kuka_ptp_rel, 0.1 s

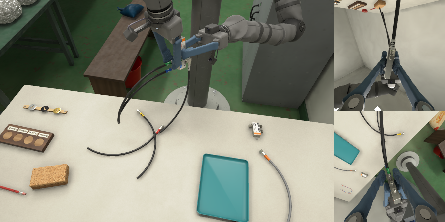R joints 90 5 -60 39 134 -145 -48, 665 -78 277, -14 12 -98, -65 -76 0, 22. L joints 36 24 -49 110 1 -26 40, 630 -53 285, 75 -65 12, 62 75 22, 16. Camera 1228 13 753, -61 -13 -78, -16 99 -4

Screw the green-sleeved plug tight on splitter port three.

L: PTP_REL {A1 -1.03, A2 -0.92, A3 1.70, A4 -0.19, A5 3.66, A6 0.16, A7 3.37}
L: GRIP(0.2)
